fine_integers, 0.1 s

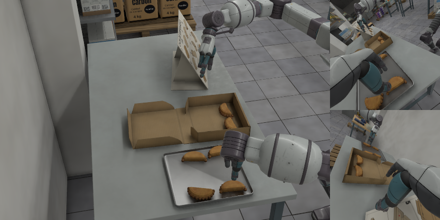R 712 -363 143, 13 19 -97, 53 82 22, 67, tips 21 -1 153, 22 118 154, 9 54 93. L 772 274 101, -1 -1 -100, 16 99 -1, 44, tips 22 -26 153, 30 -90 155, 6 -90 155. Base. Camera 1153 1310 1195, -11 -79 -60, -98 17 -5
71218,-36306,14312,8681,29303,3320,6702,2134,-137,15297,2156,11781,15423,865,5428,9272,77183,27430,10118,-2568,-31264,119,4362,2163,-2613,15299,3008,-8997,15454,621,-9034,15453,0,0,0

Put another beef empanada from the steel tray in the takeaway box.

71205,-36303,14335,8680,29302,3324,6708,2212,-195,15292,2162,11762,15427,866,5427,9310,77085,27411,8618,-2159,-31296,120,4620,2163,-2413,15299,3008,-9198,15454,621,-9234,15453,-1,-3,-1
